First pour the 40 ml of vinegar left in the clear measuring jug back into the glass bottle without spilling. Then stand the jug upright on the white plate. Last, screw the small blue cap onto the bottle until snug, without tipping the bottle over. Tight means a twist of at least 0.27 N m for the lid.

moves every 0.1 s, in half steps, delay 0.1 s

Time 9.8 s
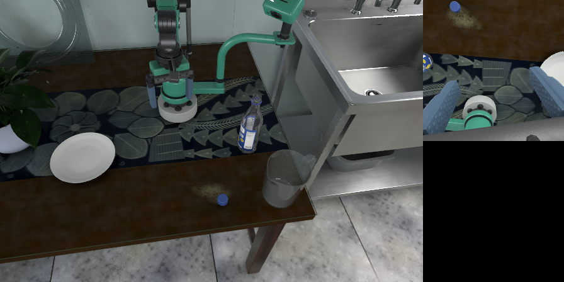C551 R476621375497600492409494459076

hold
R516504491501490496500
R540512473503476491500
R568520460504460482500
R592528451504446476500
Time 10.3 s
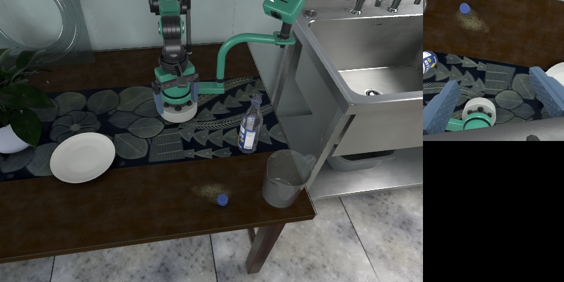C551 R481623372503600493414499449076

R608532449503440473500
R612536455501438473500
R618540461497436470500
R618542470498438468500
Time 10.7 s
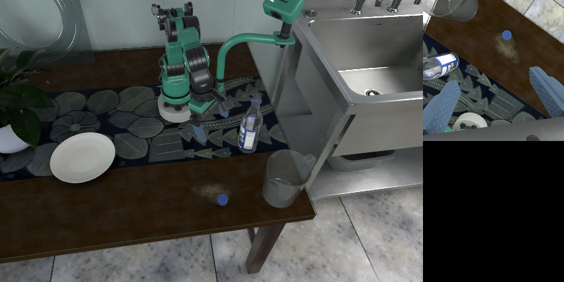C551 R504630361523597501446514417076

R617544478496442469500
R620548487496442469471
R620552496494442466500
R616552505494444466500
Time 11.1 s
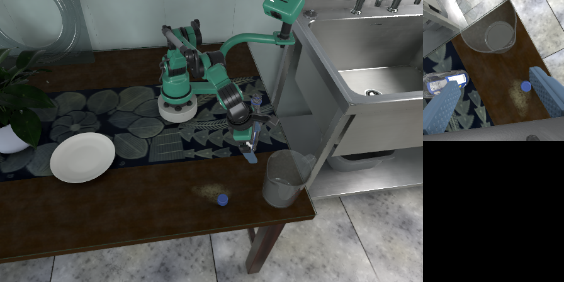C551 R529640357541590513490518402076

R613554515492446466500
R610556524492448466500
R606558531492452466500
R596558536494458468500
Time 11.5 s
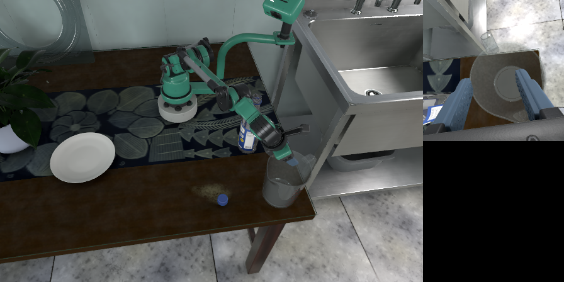C551 R553652361555579527532511406047

R578554537494468475500
R555542531495480484500
R530526518499490491500
R512510508
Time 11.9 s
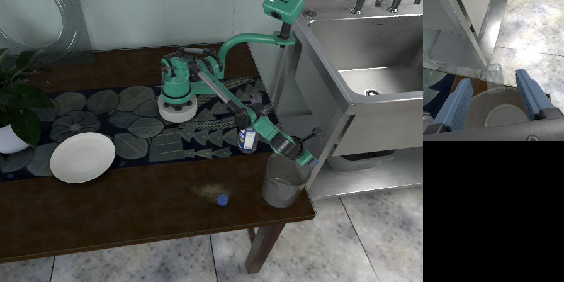C551 R568662368560571536552500414047

hold
hold
R500502500
R507510504
R518520510
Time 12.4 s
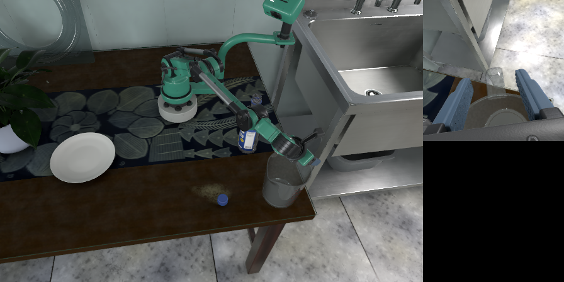C551 R569663368560571537552500415047

R523526514
R524530516
R523526514
R518520510
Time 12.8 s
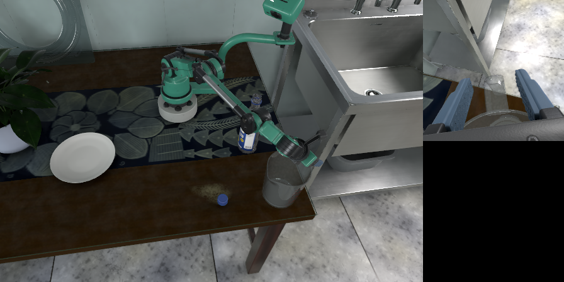C551 R573668371560571537552500415047

R512514508
R508510507
hold
R502502501
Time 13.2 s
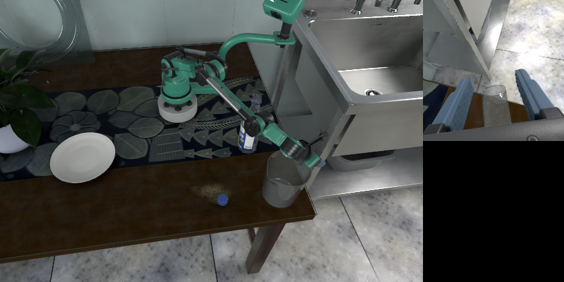C551 R576671373560571537552500415047

R500500500500500500460
R500500500500500500460
R500500500500500500460
hold
R500500500500500500461
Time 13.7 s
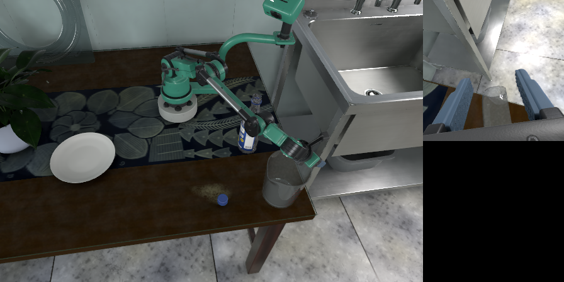C551 R576672373560571537552500415039

hold
R500498500
R500492500
R500482500
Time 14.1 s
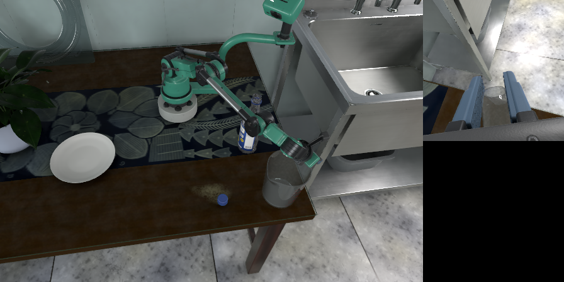C551 R576671373561570537552500415022

R498472499
R498470499
R500474500
R500480500
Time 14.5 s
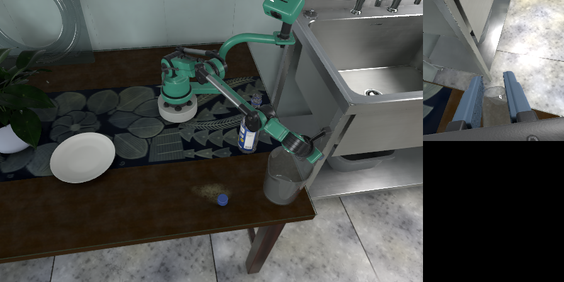C551 R576666373561570537552500415022

R500488500
hold
hold
hold
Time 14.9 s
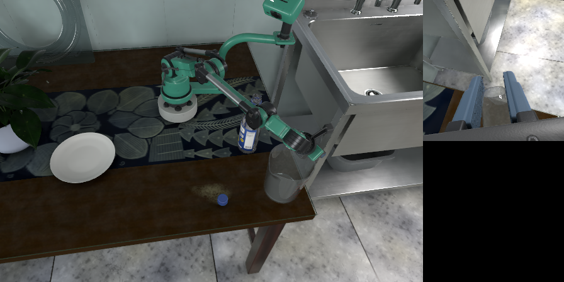C551 R576664373561570537552500415022

R501480503501504496500
R504458506505508491500
R512436515509512486500
R517422525511516480500
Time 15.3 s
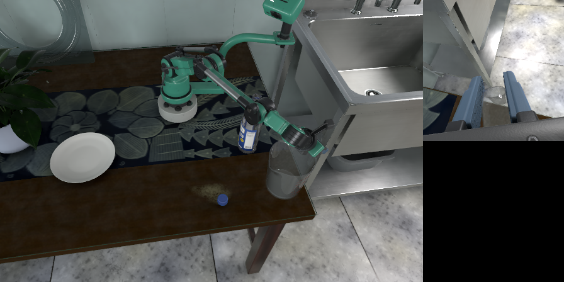C551 R577658374565566536549500413022

R522414537513518475500
R523414546514520471500
R520412549513524466500
R513412549512526464500
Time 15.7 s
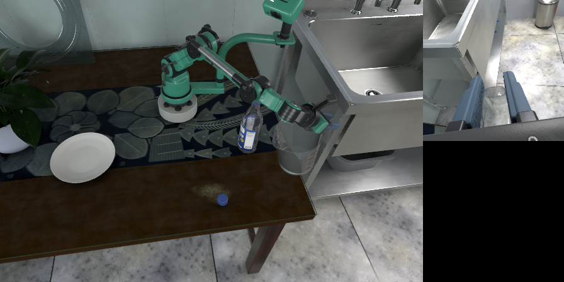C551 R582640382582548531536500407022

R505414548511524461500
R496418545509524461500
R483422539509526461500
R470428532506526462500
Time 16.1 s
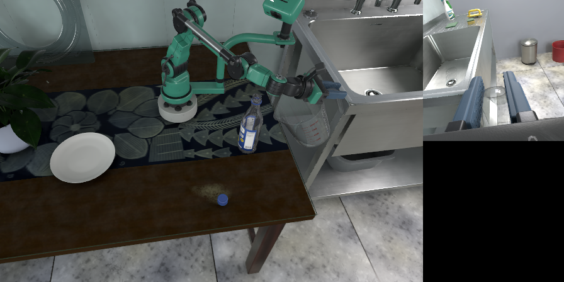C551 R582622392596520517517500402022

R459430528504526461500
R453438522502524463500
R446446518500522462500
R448460512499520466500
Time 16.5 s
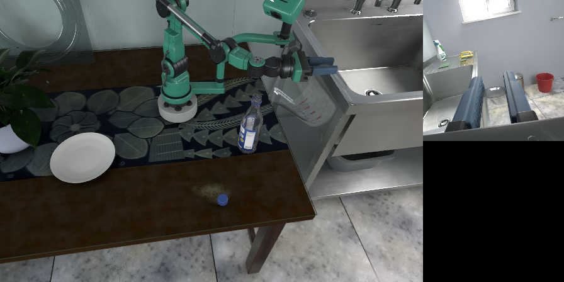C551 R573608398600492499499500400022

R455474508498516474500
R465484505500512481500
R476492503500508487500
R485496501499506489500
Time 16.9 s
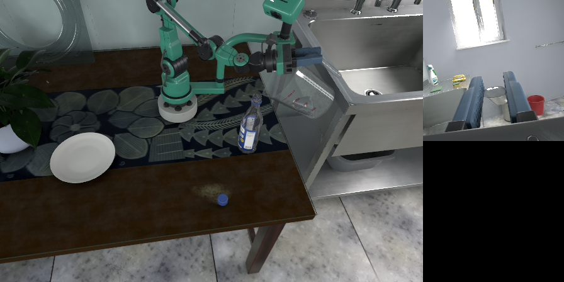C551 R564603399596474488487501401022

R493498502
hold
hold
hold
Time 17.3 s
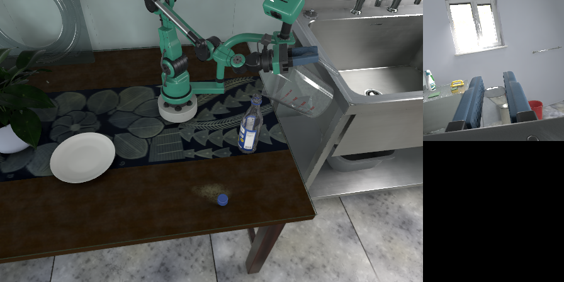C551 R562603400595471486486500401022

R487492502498500487500
R469486504496500475500
R458484505495500471500
R456482506496500469500
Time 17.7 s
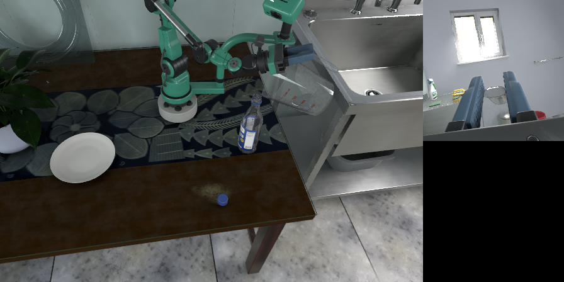C551 R558601400591460487486500401022

R455482508496500467500
R451484507496500467500
R454488506496500469500
R460490506494500473500
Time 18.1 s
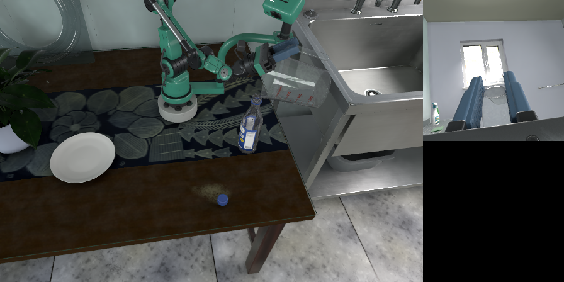C551 R548598402579440488486500401022

R472494503496500482500
R484496503499500489500
R491496501501500492500
R491498501500500494500
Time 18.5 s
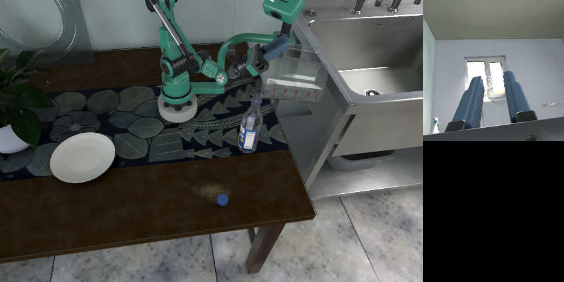C551 R543597402571431489485500401022

R491498501498500493500
R491498501498500493500
R489498501499500491500
R485498501499500491500
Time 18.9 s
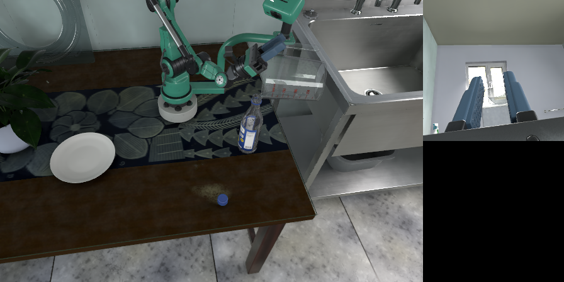C551 R541596403568427490485500401022

R482496503497500489500
R480496504498500487500
R480498504499500485500
R482498503498500487500
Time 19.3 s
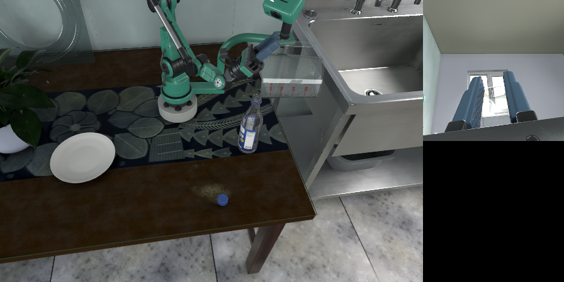C551 R537596403561422491485500401022

R489498501
hold
hold
R500500500
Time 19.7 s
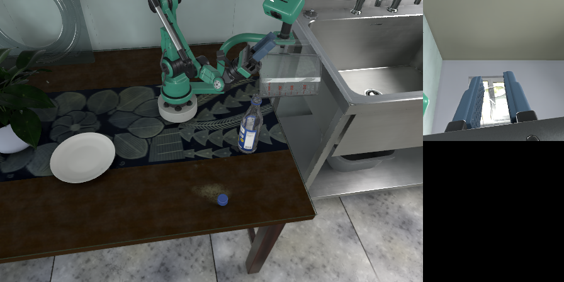C551 R535596404558419492485500401022

hold
hold
hold
hold
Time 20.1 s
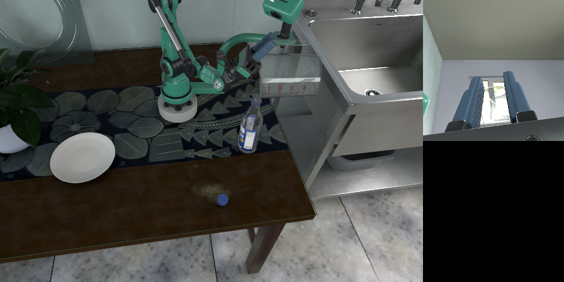C551 R535596404558419492485500401022

hold
hold
hold
hold
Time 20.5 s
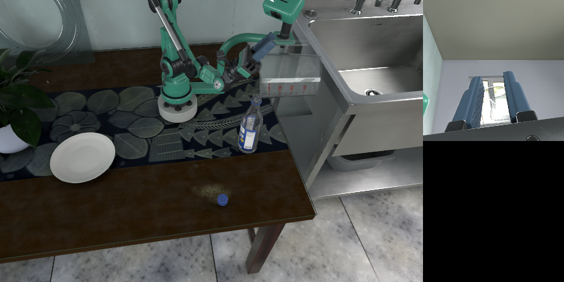C551 R535596404558419492485500401022

hold
hold
hold
hold
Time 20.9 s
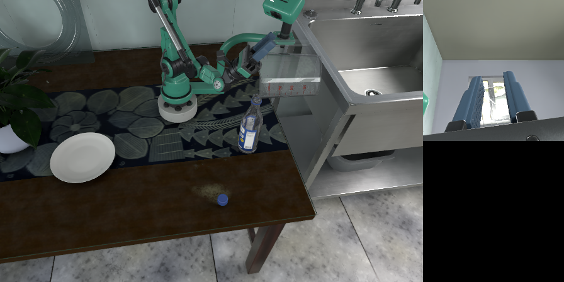C551 R535596404558419492485500401022

hold
hold
hold
hold
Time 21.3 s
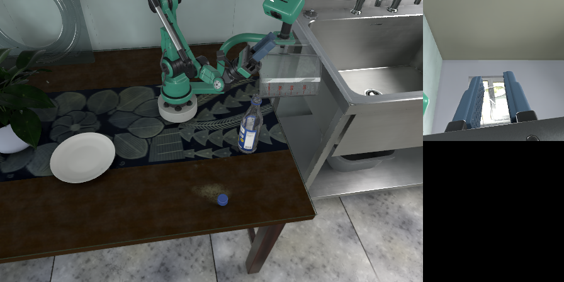C551 R535596404558419492485500401022

hold
hold
hold
hold
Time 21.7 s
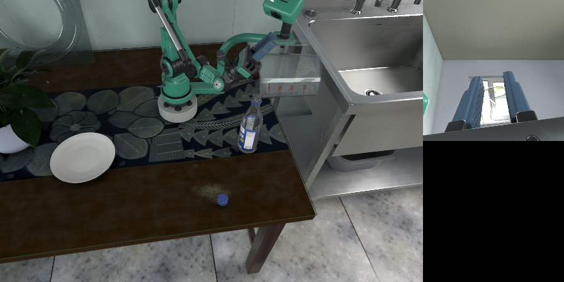C551 R535596404558419492485500401022

hold
hold
hold
hold
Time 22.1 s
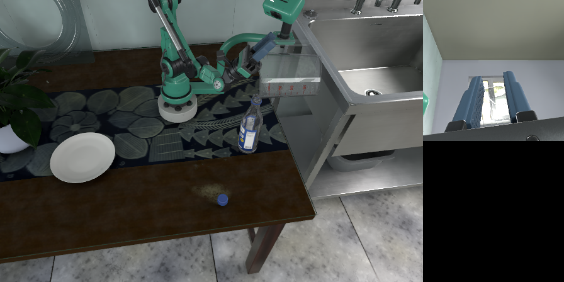C551 R535596404558419492485500401022

hold
hold
hold
hold
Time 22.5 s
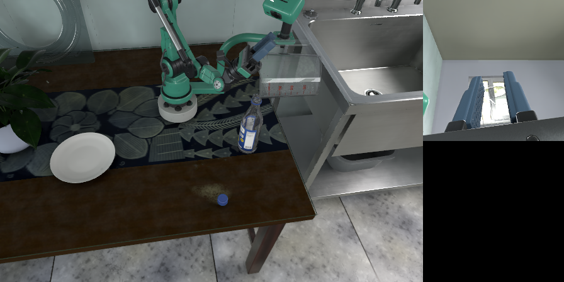C551 R535596404558419492485500401022

hold
hold
hold
hold
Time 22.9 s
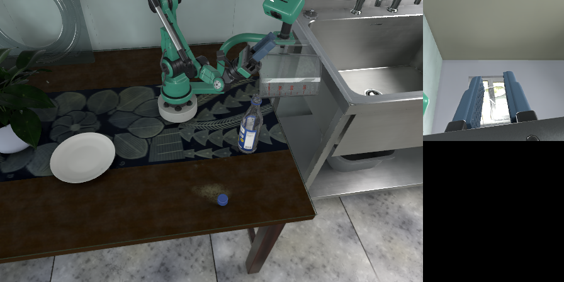C551 R535596404558419492485500401022

hold
hold
hold
hold
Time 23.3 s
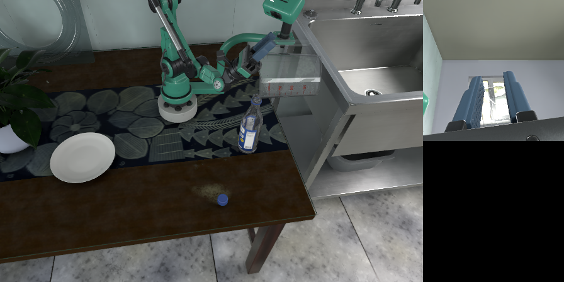C551 R535596404558419492485500401022

hold
hold
hold
hold
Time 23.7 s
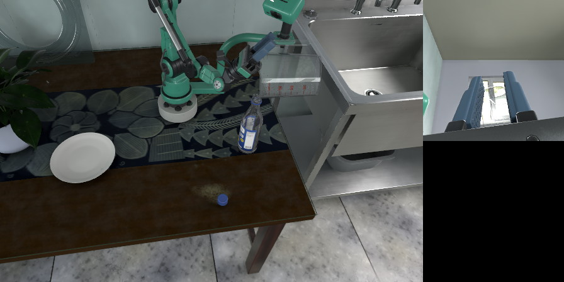C551 R535596404558419492485500401022

hold
hold
R522500497502500513500
R546502494505500529500
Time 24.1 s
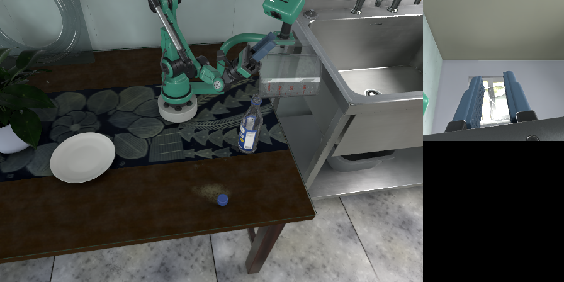C551 R535596404558419492485500401022

R568510491507498542500
R582516489506498551500
R588522489506500557500
R587526487508502558500
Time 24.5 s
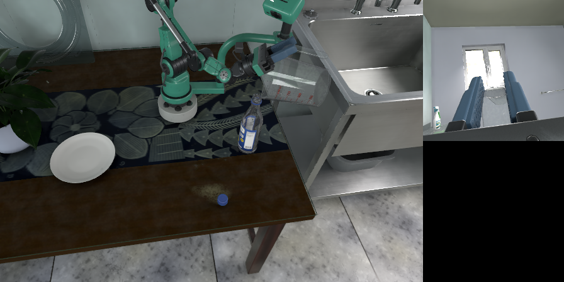C551 R548598402578439489486500401022

R578522473509504549500
R565516456507510542500
R516518434508518539500
R463522416509526537500
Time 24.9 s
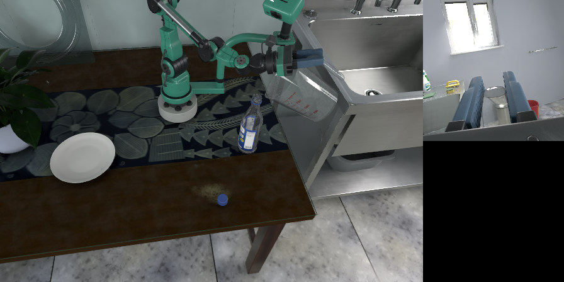C551 R564602396595472483483500401022

R428524413510528533500
R417526420511526531500
R408528429511526529500
R403528436512526527500
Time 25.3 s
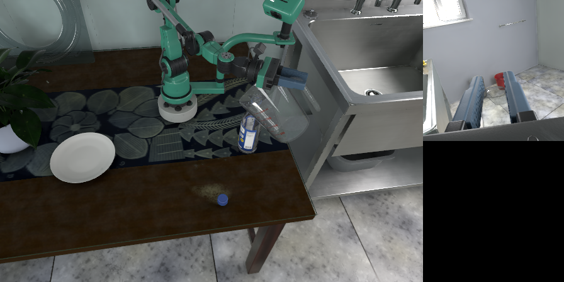C551 R550608377593501463463500407022

R401530442515526526500
R398530447515524526500
R396530453515522524500
R394532458516524522500
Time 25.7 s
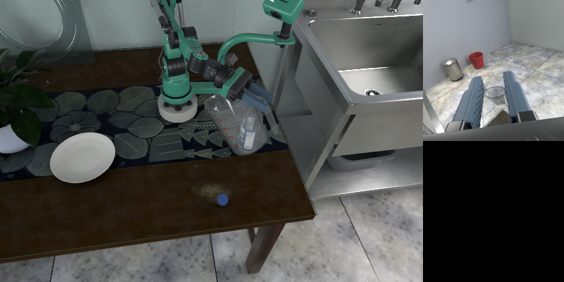C551 R528614365582523448447500415022

R394532465515524520500
R391532468515522520500
R389534472516520520500
R387536477517522518500
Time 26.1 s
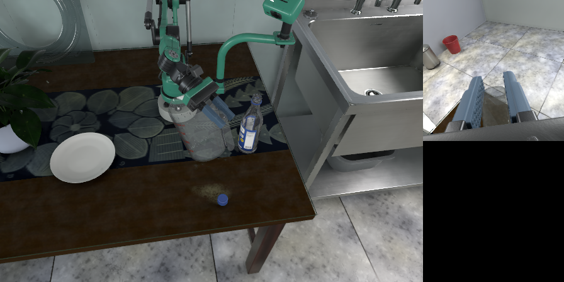C551 R505621358568540439433500425022

R389534484516522516500
R390534489516520514500
R389536491516518514500
R390538495515518511500
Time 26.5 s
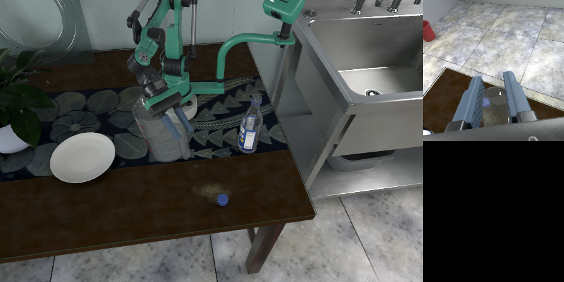C551 R485628355555553436424501435022

R389540499513518511500
R387540503514518509500
R392540506512516508500
R394540509510516508500
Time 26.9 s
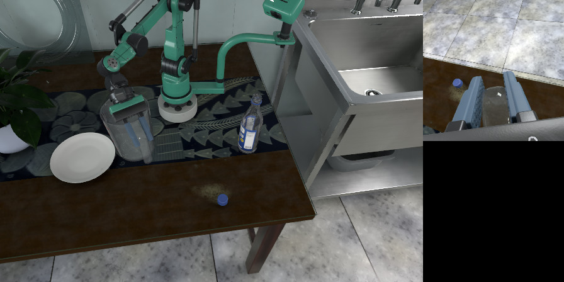C551 R458637355541564435415501448022

R391544510511514506500
R393546511509514505500
R396548514505512504500
R402550516504510501500
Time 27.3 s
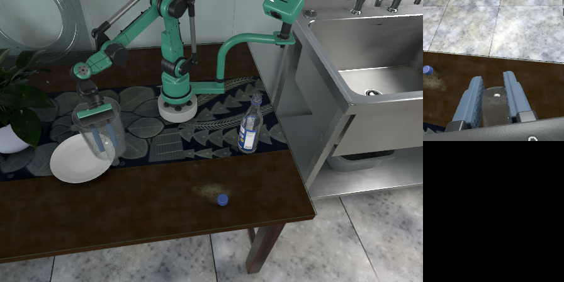C551 R436646358531570435410501457022

R404556516502510501500
R408562516502508501500
R423566515
R441566512
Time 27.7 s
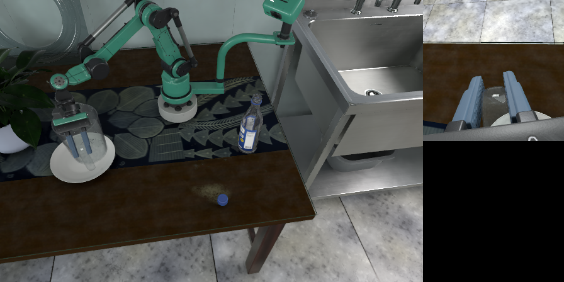C551 R416659361527570434407501462022

R463554509
R482540504
R493526502
R497514501
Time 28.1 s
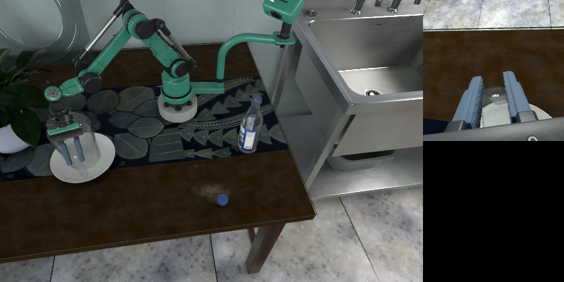C551 R409669363527570434407501462022

R500506500
hold
hold
hold
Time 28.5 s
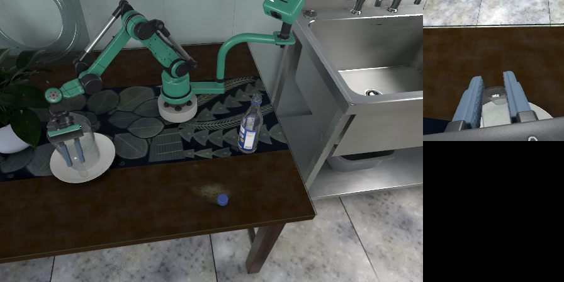C551 R409670363527571435407500462022

hold
hold
hold
hold
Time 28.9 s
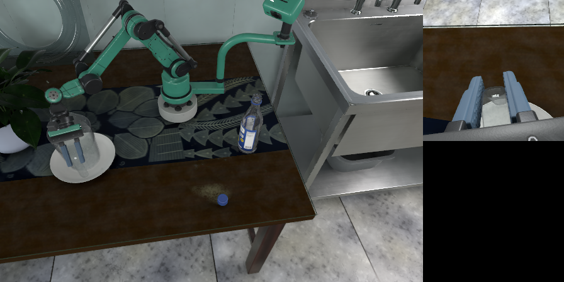C551 R409670363527571435407500462022

hold
hold
hold
hold
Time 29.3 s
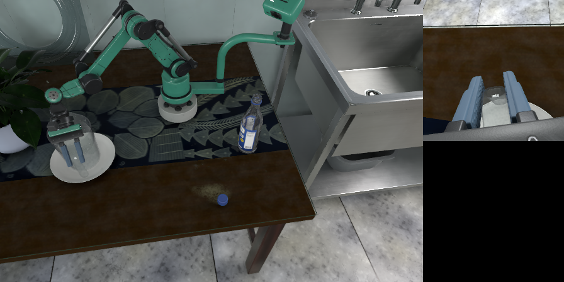C551 R409670363527571435407500462022

hold
hold
hold
hold
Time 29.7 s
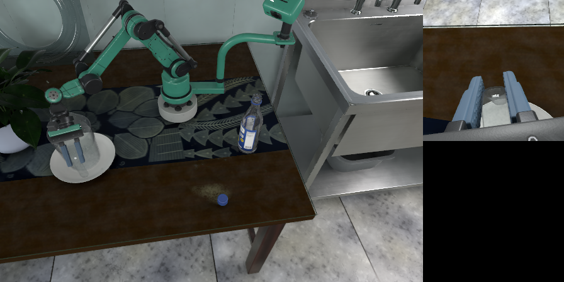C551 R409670363527571435407500462022

hold
hold
hold
hold
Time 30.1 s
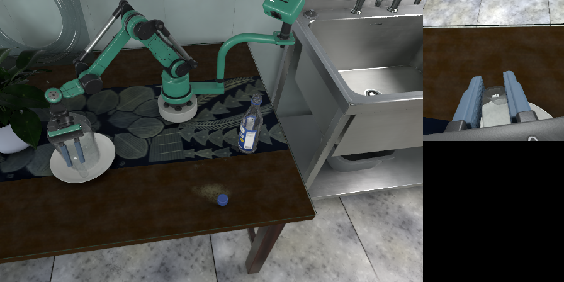C551 R409670363527571435407500462022

hold
hold
hold
hold
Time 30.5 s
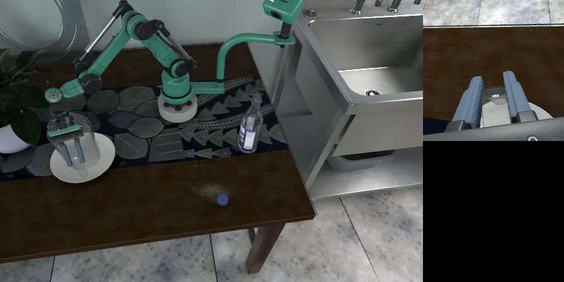C551 R409670363527571435407500462022

hold
hold
hold
hold
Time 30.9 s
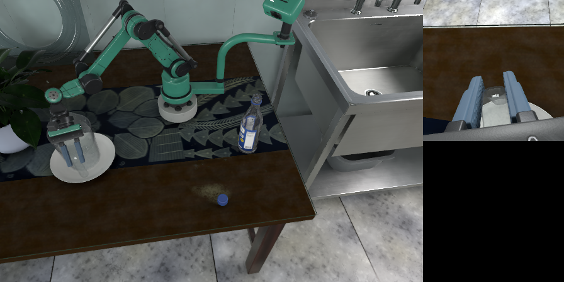C551 R409670363527571435407500462022

hold
hold
hold
hold
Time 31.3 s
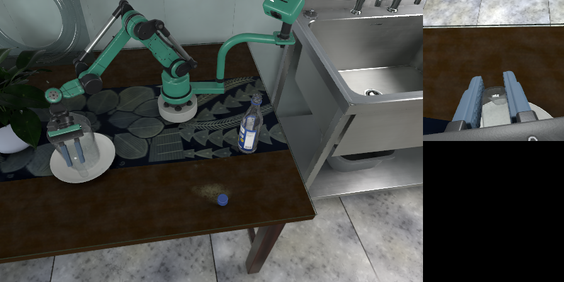C551 R409670363527571435407500462022

hold
hold
hold
hold
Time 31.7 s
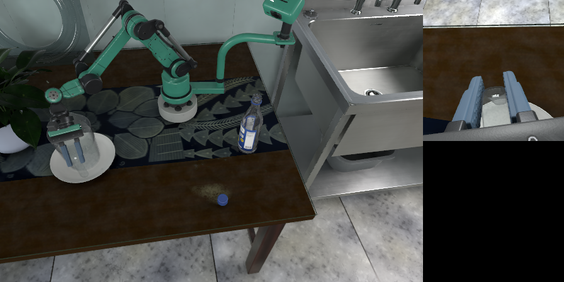C551 R409670363527571435407500462022

hold
hold
hold
hold
